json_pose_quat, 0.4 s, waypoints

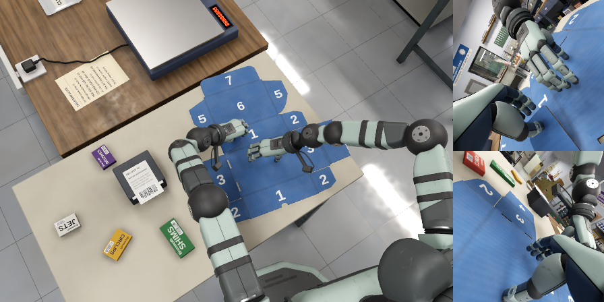R 529 -4 21, 6 15 -99, 32 94 16, 72, tips 13 -3 104, 18 82 105, 3 82 105, -10 82 102. L 620 52 45, 18 -23 -96, -16 95 -26, 20, tips 12 -23 105, 18 -56 105, 3 -55 105, -10 -56 102. Base. Camera 148 282 1210, 35 -14 -93, -32 -95 3
{"right": {"position": [0.529, -0.004, 0.021], "rotation": [0.018, 0.162, 0.984, 0.078], "gripper": 0.072, "thumb": [0.013, -0.003, 0.104], "index": [0.018, 0.082, 0.105], "middle": [0.003, 0.082, 0.105], "ring": [-0.010, 0.082, 0.102]}, "left": {"position": [0.620, 0.052, 0.045], "rotation": [0.079, -0.093, 0.985, -0.124], "gripper": 0.020, "thumb": [0.012, -0.023, 0.105], "index": [0.018, -0.056, 0.105], "middle": [0.003, -0.055, 0.105], "ring": [-0.010, -0.056, 0.102]}, "base": [0.000, 0.000, 0.000]}

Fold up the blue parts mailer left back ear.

{"right": {"position": [0.528, -0.005, 0.000], "rotation": [0.017, 0.160, 0.982, 0.096], "gripper": 0.057, "thumb": [0.012, 0.009, 0.106], "index": [0.018, 0.082, 0.106]}, "left": {"position": [0.622, 0.042, 0.025], "rotation": [0.078, -0.095, 0.984, -0.125], "gripper": 0.019, "thumb": [0.013, -0.024, 0.104], "index": [0.018, -0.055, 0.105]}}
